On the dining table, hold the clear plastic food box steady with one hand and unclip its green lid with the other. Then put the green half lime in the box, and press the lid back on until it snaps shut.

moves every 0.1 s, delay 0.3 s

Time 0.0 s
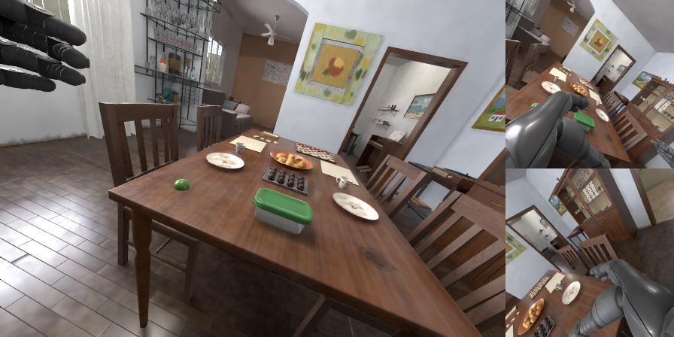C523 R588509276494529596600504505096t515488623i521606624m504606625r487607622l472604602e629526196 L462501275598521506503513401096t515512623i521394624m504394625r487393622l472396602e393564219

R500499499 L500499499
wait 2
R500499499499499499500
R500499500498497497500
R499499501497496496500
R498499501497495495500
R498499501496495494500
R498498501496494493500
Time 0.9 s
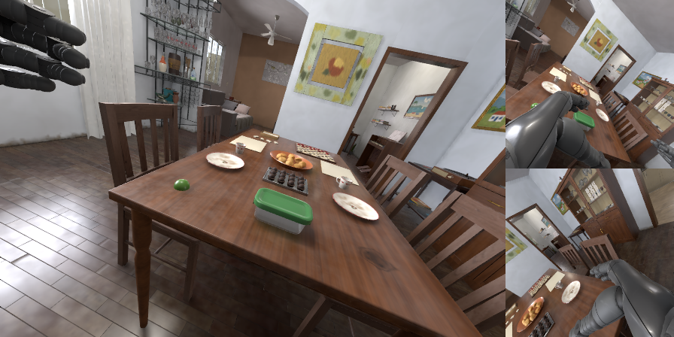C523 R588509276492531595600501508096t515488623i521606624m504606625r487607622l472604602e629527197 L462501275598521506503513401096t515512623i521394624m504394625r487393622l472396602e393564219

R498498502495493492500
R497499502494491491500
R497499502494490489500
R497499502494489488500
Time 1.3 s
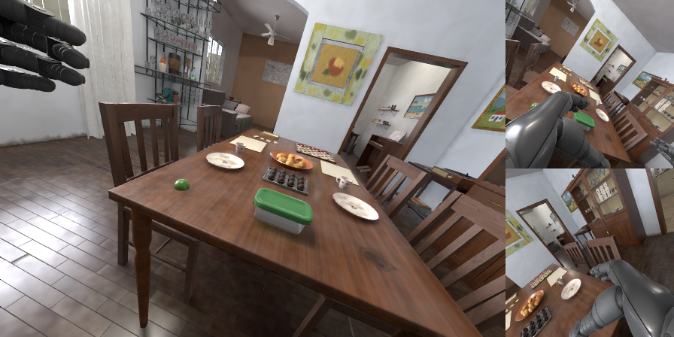C523 R587509277488537592599493516096t515488623i521606624m504606625r487607622l472604602e631528199 L462501275598521506503513401096t515512623i521394624m504394625r487393622l472396602e393564219

R497498502494489487500
R497498502494488486500
R497498502494487484500
R497498502494487483500
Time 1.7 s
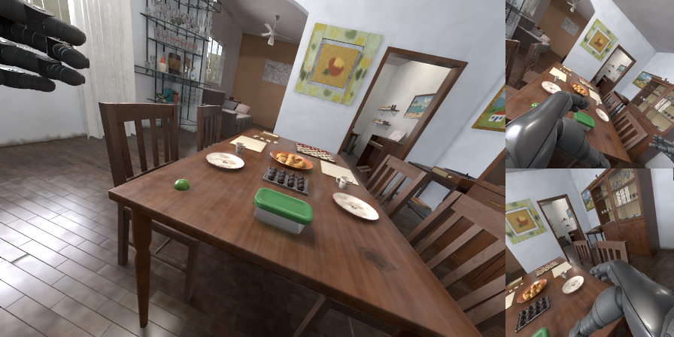C523 R585509278482547586593481531096t515488623i521606624m504606625r487607622l472604602e634531204 L462501275598521506503513401096t515512623i521394624m504394625r487393622l472396602e393564219

R497498502494486481500
R497497502495485480500e506509516
R498497503496484479500
R499496503497484478500
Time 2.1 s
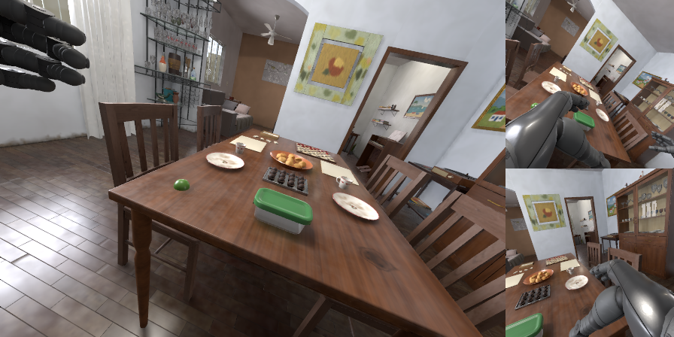C523 R584509279479559578580465548096t515488623i521606624m504606625r487607622l472604602e636534210 L462501275598521506503513401096t515512623i521394624m504394625r487393622l472396602e393564219

R499496502498483476500
R500495502499483475500
R500495503500483474500
R501494504501482473500
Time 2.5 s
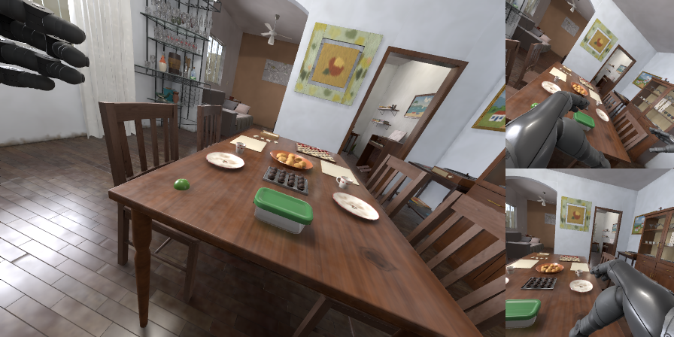C523 R583509280481568570558450564096t515488623i521606624m504606625r487607622l472604602e639538217 L462501275598521506503513401096t515512623i521394624m504394625r487393622l472396602e393564219

R501494504502482473500
R502494505504483472500
R502493506506483471500
R502491507507483471500
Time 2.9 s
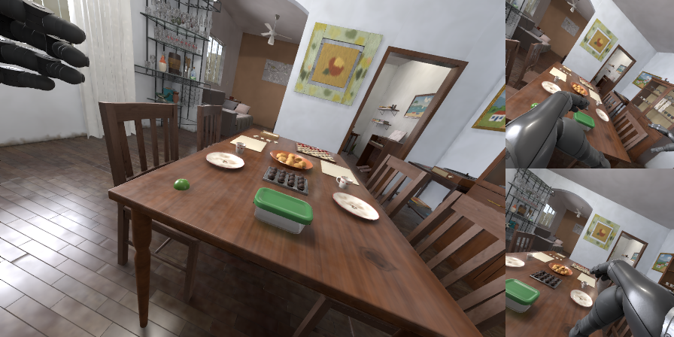C523 R584507281492575566514435575096t515488623i521606624m504606625r487607622l472604602e641542227 L462501275597521506503513401096t515512623i521394624m504394625r487393622l472396602e393564219

R502489507509484470500
R502489508510484470500
R502488508512484470500
R501486509514485470500
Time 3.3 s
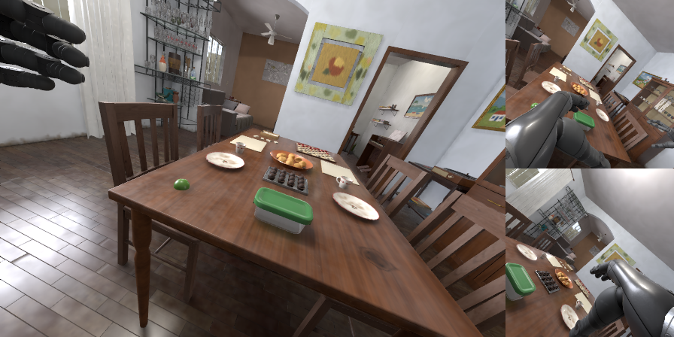C523 R585505284503571570475432569096t515488623i521606624m504606625r487607622l472604602e641546238 L462501275597521506503513401096t515512623i521394624m504394625r487393622l472396602e393564219

R500485510515486470500
R499484513516486470500
R496484520516485473500
R488490533507486485500e485505539
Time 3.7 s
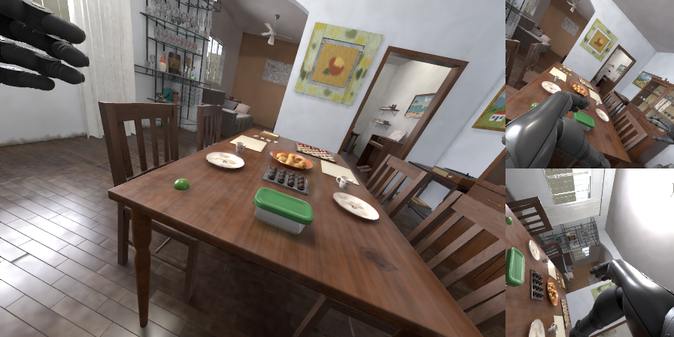C523 R586499289514552584431444546096t515488623i521606624m504606625r487607622l472604602e639549249 L462501275597521506503513401096t515512623i521394624m504394625r487393622l472396602e393564219

R480502541492491503500
R476513541479498518500e489500522
R473517538474502525500e488500523
R471518535473504525500e488499521
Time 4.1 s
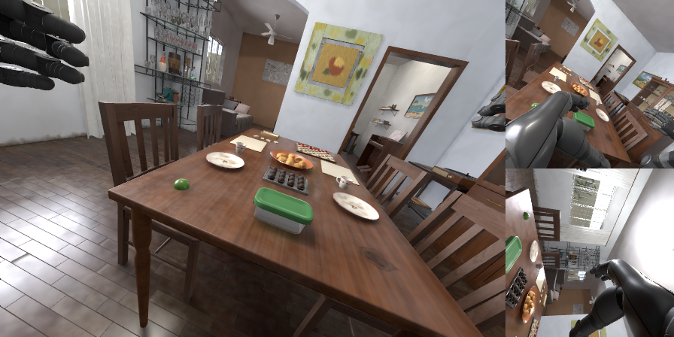C523 R584494298510535593411462524096t515488623i521606624m504606625r487607622l472604602e634550264 L462500275597521506503513401096t515512623i521394624m504394625r487393622l472396602e393564219

R470518533474505524500e489497518 Le500500498
R470518531475507522500e489496516 Le499500499
R471519529476509520500e488497515
R471519528477510518500e489494514 Le501501504
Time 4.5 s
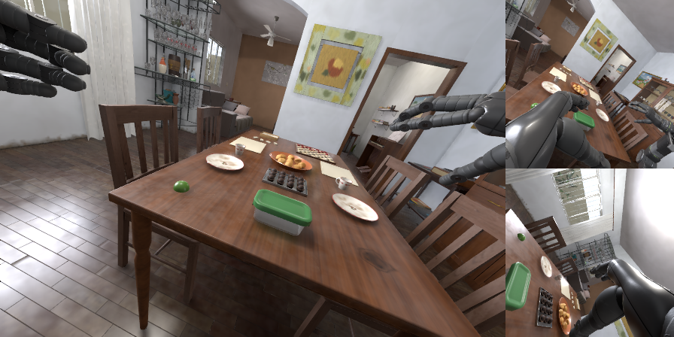C523 R572504316493567574427446543096t515488623i521606624m504606625r487607622l472604602e629552273 L462502275597521506503513401096t515512623i521394624m504394625r487393622l472396602e392566219

R472519526478511517500e489495512
R474519524480512516500e490495511
R475519523481512514500e490494510
R477519521483513512500e492492508 Le500500499
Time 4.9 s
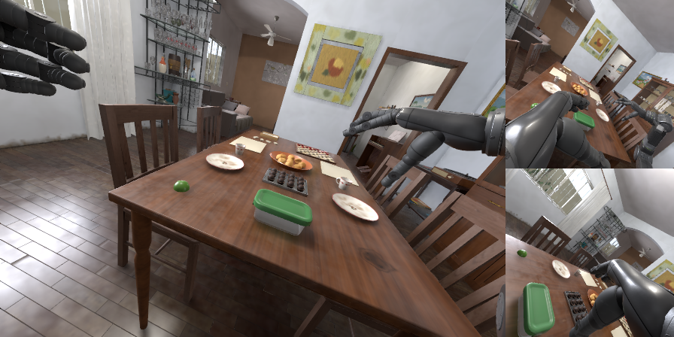C523 R560512327480585549449448569096t515488623i521606624m504606625r487607622l472604602e625549279 L462501275597521506503513401096t515512623i521394624m504394625r487393622l472396602e393564218

R479518519485513511500e492493507
R480518519486514510500e491493508
R482517518487514510500e491493508
R485516516489514509500e492492506
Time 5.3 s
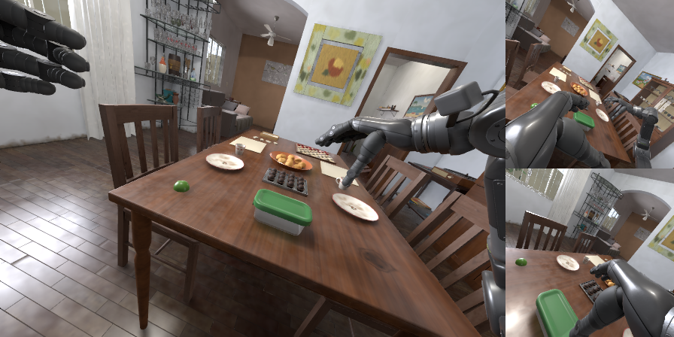C523 R550521336470590531472461587096t515488623i521606624m504606625r487607622l472604602e621546283 L462501275597522506503513401096t515512623i521394624m504394625r487393622l472396602e393564219

R488515515491513507500e493492505
R490514514492513506500e493493505
R491513513492512506500e493493505
R493512511493511505500e493494505
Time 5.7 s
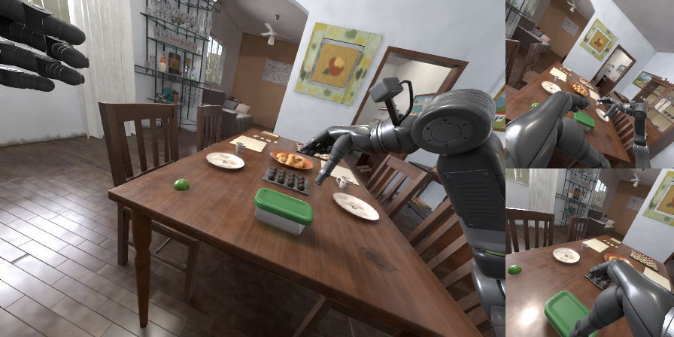C523 R543528343463590521494475597096t515488623i521606624m504606625r487607622l472604602e619543285 L463501275597521506503513401096t515512623i521394624m504394625r487393622l472396602e393564219

R494510510495510504500e494494504
R495510509496510504500e494495504
R496507508497509503500e496496503
R498506506497507503500e496495502
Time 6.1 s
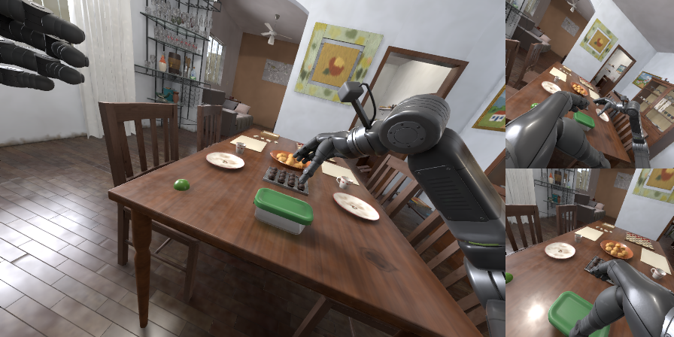C523 R540533348459589518511485598096t515488623i521606624m504606625r487607622l472604602e616540287 L463501274597521506503513401096t515512623i521394624m504394625r487393622l472396602e393564219

R498505504498506502500e497497502
R499504503499505501500e497498502
R499502502499503501500e497498502
Re498498501
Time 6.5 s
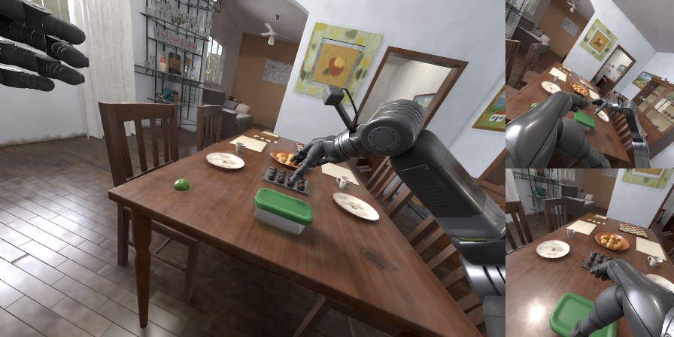C523 R539537352457588518523491597096t515488623i521606624m504606625r487607622l472604602e615538288 L463501274597521506503513401096t515512623i521394624m504394625r487393622l472396602e393564219

R499499499500501500500
hold
hold
R500499499
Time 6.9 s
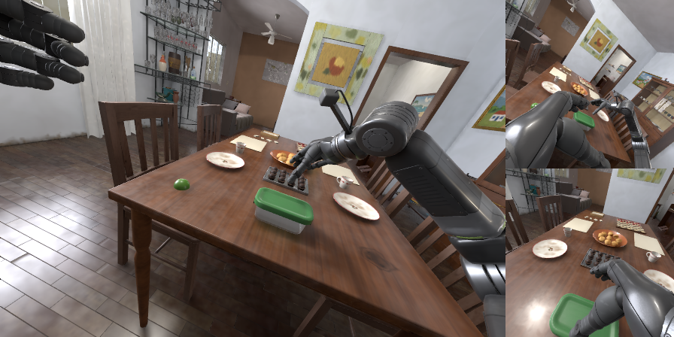C523 R539538353457588519527493596096t515488623i521606624m504606625r487607622l472604602e614537288 L463500274598521506503513401096t515512623i521394624m504394625r487393622l472396602e393564219

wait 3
R500497498
R500496497
hold
R499498498
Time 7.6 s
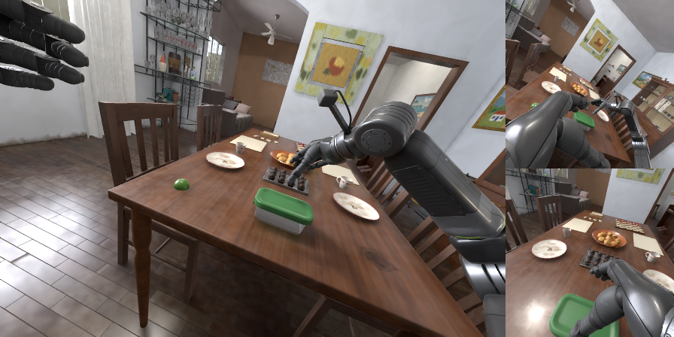C523 R539538353457588520528492596096t515488623i521606624m504606625r487607622l472604602e614537288 L463501274597521506503513401096t515512623i521394624m504394625r487393622l472396602e393564219

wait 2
Ri500501500
Rt500495498i500507497m500503498r500501499
Rt499487494i500513493m500511494r500507496l500503498
Rt498481488i500520487m500517489r500511493l499509493
Rt500481487i500519486m500517488r500519487l498517486
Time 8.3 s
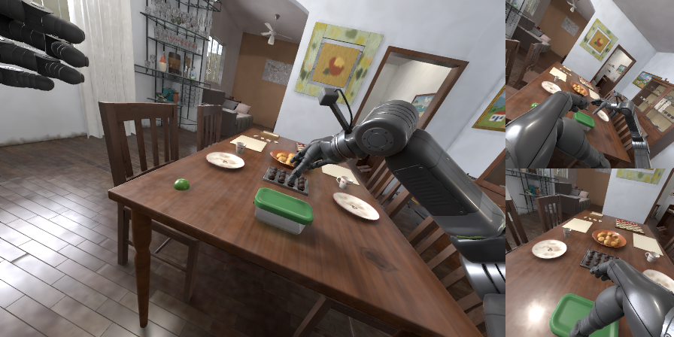C523 R538538353457588520528492596096t515488623i521606624m504606625r487607622l472604602e614537288 L463501274597521506503513401096t515512623i521394624m504394625r487393622l472396602e393564219

Rt500487489i500513489l498518483
Rt501494493i500507493m500509493
Rr500506495l499506493
Rm500503497l499503496
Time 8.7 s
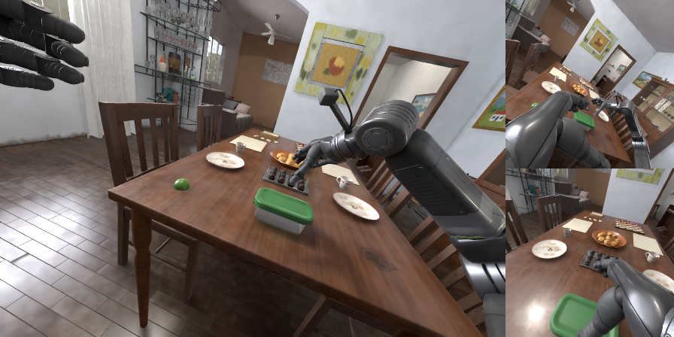C523 R538538353457588520528492596096t514470613i521623614m504622615r487618615l471611597e614537288 L463501274597521506503513401096t515512623i521394624m504394625r487393622l472396602e393564219

Rt500504504i500492506m500494505r500495504l502495506 L501500501
R499500499t500510509i500486511m500487510r500488510l502490510 L504504506500500501500
R499501499t500511509i500487510r500488509l501495506 L508509515499500502500
R499503499t500510507i500494504m500494504r500495504l500495504e499506503 L512515525498499503500
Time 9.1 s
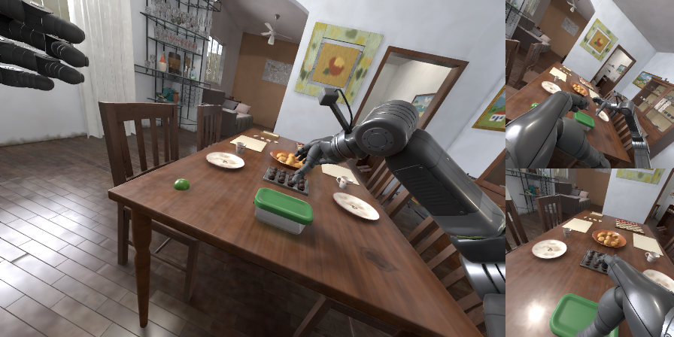C523 R538538353457588520528492596096t515464606i521630607m504630609r487630606l470623586e614537288 L463501274597521506503513401096t515512623i521394624m504394625r487393622l472396602e393564219

R500504499t500507505i500498501r500496502 L516520534498499504500
R500505499t500505503i500493503m500497501 L520524540498499505500
R499504499t500495496i500498501m500497502 L521525542498499505500
R498505498t500497498 L522526543498498505500
